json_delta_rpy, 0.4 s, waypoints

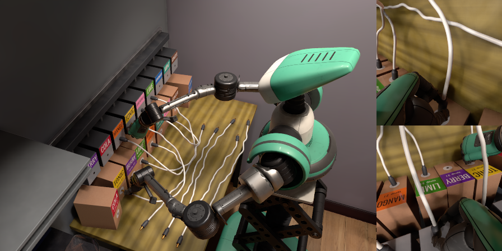R 649 56 269, 72 -60 -35, 5 55 -84, 2, tips 13 36 123, 16 61 126, 7 45 62, -10 44 55, -22 42 51. L 605 253 58, 71 27 -65, 19 82 54, 2, tips 19 -35 123, 16 -60 126, 6 -45 63, -10 -43 56, -22 -42 51. Base. Camera 44 982 1264, 27 -68 -68, -93 -37 0

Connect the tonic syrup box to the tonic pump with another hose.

{"right": {"position": {"x": 3.3, "y": 0.9, "z": -0.7}, "rotation": {"roll": 0.0, "pitch": 0.0, "yaw": 0.2}, "grip": 0.00, "thumb": {"thumb_x": 5.0, "thumb_y": 35.0, "thumb_z": -18.0}, "index": {"index_x": 8.6, "index_y": -42.8, "index_z": -26.9}, "middle": {"middle_x": -0.1, "middle_y": -0.7, "middle_z": -0.4}, "ring": {"ring_x": -0.8, "ring_y": 0.2, "ring_z": -0.1}, "little": {"little_x": -0.1, "little_y": -0.1, "little_z": 0.4}}, "left": {"position": {"x": -4.6, "y": 1.4, "z": 1.6}, "rotation": {"roll": -0.1, "pitch": -0.6, "yaw": 0.1}, "grip": 0.00, "thumb": {"thumb_x": 2.4, "thumb_y": -37.6, "thumb_z": -20.6}, "index": {"index_x": 8.3, "index_y": 40.1, "index_z": -24.1}, "middle": {"middle_x": 0.0, "middle_y": 0.0, "middle_z": 0.1}, "ring": {"ring_x": -0.1, "ring_y": 0.1, "ring_z": -0.2}, "little": {"little_x": 0.9, "little_y": 0.0, "little_z": -0.6}}, "base": {"forward": 0.2, "left": 0.0, "turn_left": 0.0}}
